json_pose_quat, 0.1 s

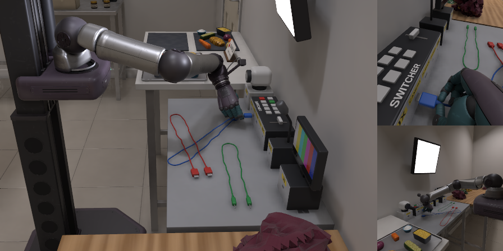R 640 56 830, 50 -2 -87, -8 -100 -3, 0, tips 16 37 106, 19 54 108, 6 44 67, -10 42 60, -21 40 54. Base. Camera 371 -1280 1518, 4 88 -47, 100 -4 1
{"arm": {"position": [0.640, 0.056, 0.830], "rotation": [0.003, -0.966, 0.040, -0.256], "gripper": 0.000, "thumb": [0.016, 0.037, 0.106], "index": [0.019, 0.054, 0.108], "middle": [0.006, 0.044, 0.067], "ring": [-0.010, 0.042, 0.060], "little": [-0.021, 0.040, 0.054]}, "base": [0.000, 0.000, 0.000]}

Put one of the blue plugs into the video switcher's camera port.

{"arm": {"position": [0.644, 0.056, 0.830], "rotation": [0.002, -0.966, 0.040, -0.257], "thumb": [0.018, 0.042, 0.104], "index": [0.020, 0.049, 0.105], "middle": [0.006, 0.044, 0.065], "ring": [-0.010, 0.043, 0.058], "little": [-0.022, 0.041, 0.052]}}
